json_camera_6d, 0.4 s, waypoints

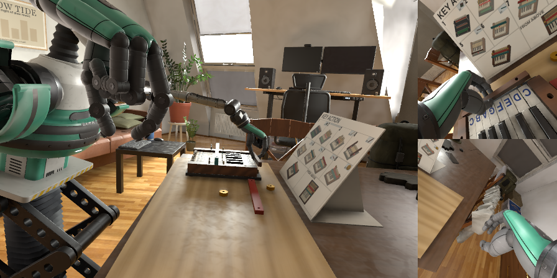R -90 -15 293, -4 98 20, 99 7 -13, 22, tips 15 28 124, 24 65 125, 6 65 125, -10 40 66, -22 39 59. L 194 69 1120, -2 99 17, -100 -3 2, 8, tips 14 -36 124, 23 -58 125, 6 -59 125, -10 -43 56, -22 -42 51. Base. Camera 352, 5 -98 -20
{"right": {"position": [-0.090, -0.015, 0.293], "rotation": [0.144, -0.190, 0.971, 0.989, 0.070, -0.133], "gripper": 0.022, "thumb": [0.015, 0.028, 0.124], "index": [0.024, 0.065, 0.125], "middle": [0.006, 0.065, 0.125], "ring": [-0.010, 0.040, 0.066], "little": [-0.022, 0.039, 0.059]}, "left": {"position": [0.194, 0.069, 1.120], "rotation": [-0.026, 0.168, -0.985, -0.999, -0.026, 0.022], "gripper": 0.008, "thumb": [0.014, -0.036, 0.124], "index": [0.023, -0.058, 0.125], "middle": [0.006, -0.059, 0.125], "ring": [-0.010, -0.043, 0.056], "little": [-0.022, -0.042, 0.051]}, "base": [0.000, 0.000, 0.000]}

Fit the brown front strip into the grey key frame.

{"right": {"position": [-0.089, -0.014, 0.293], "rotation": [0.144, -0.190, 0.971, 0.989, 0.071, -0.132], "gripper": 0.022, "thumb": [0.014, 0.028, 0.124], "index": [0.024, 0.065, 0.125], "middle": [0.006, 0.065, 0.125], "ring": [-0.010, 0.040, 0.066], "little": [-0.021, 0.039, 0.059]}, "left": {"position": [0.195, 0.069, 1.119], "rotation": [0.004, 0.180, -0.984, -1.000, -0.020, -0.008], "gripper": 0.000, "thumb": [0.016, -0.052, 0.118], "index": [0.022, -0.050, 0.122], "middle": [0.005, -0.049, 0.121], "ring": [-0.011, -0.043, 0.056], "little": [-0.022, -0.042, 0.051]}, "base": [0.000, 0.000, 0.000]}
